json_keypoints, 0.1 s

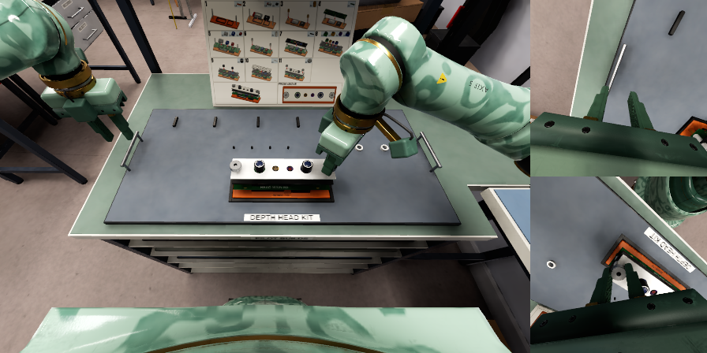R 417 -139 105, -1 0 -100, -76 65 0, 23. L 498 334 109, -1 1 -100, 13 -99 -1, 34. Base. Head 0 58. Camera 172 0 452, 53 0 -85, 0 -100 0
{"right": {"points": [417.6, -138.7, 225.1, 433.2, -152.5, 105.0, 400.7, -124.8, 105.1]}, "left": {"points": [499.3, 333.0, 228.7, 501.8, 307.7, 108.4, 495.0, 360.8, 109.0]}, "base": [0.0, 0.0, 0.000], "head": [0.000, 1.013]}

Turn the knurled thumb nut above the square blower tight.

{"right": {"points": [418.2, -137.7, 224.6, 443.0, -151.5, 104.5, 392.2, -124.1, 104.7]}, "left": {"points": [499.7, 333.4, 228.4, 502.1, 308.0, 108.1, 495.3, 361.1, 108.7]}, "head": [-0.002, 1.010]}
